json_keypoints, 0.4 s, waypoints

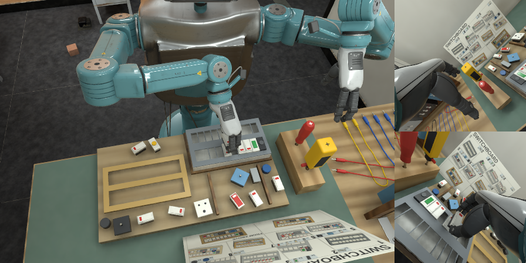R 438 53 129, -1 0 -100, 97 23 -1, 40, tips 15 19 124, 21 74 125, 4 75 125. L 431 309 279, 0 0 -100, -100 0 0, 96, tips 15 12 123, 21 -106 124, 4 -106 125. Camera 842 -78 854, -51 5 -86, 9 100 0
{"right": {"points": [439.0, 53.1, 248.8, 409.1, 45.8, 129.0, 467.5, 59.4, 128.6], "thumb": [14.7, 19.4, 124.2], "index": [21.4, 74.1, 125.4], "middle": [4.2, 74.7, 125.5]}, "left": {"points": [431.3, 309.3, 398.6, 373.2, 309.4, 278.6, 489.2, 309.5, 278.6], "thumb": [15.2, 12.0, 123.1], "index": [21.2, -105.7, 124.2], "middle": [4.1, -106.2, 125.3]}}

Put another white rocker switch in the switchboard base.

{"right": {"points": [445.2, 76.9, 229.0, 423.2, 74.6, 108.9, 467.7, 79.2, 109.0], "thumb": [16.7, 43.7, 118.2], "index": [21.0, 59.0, 121.5], "middle": [4.2, 65.7, 122.5]}, "left": {"points": [431.7, 309.1, 399.0, 373.6, 309.0, 279.1, 489.6, 309.1, 279.0]}}
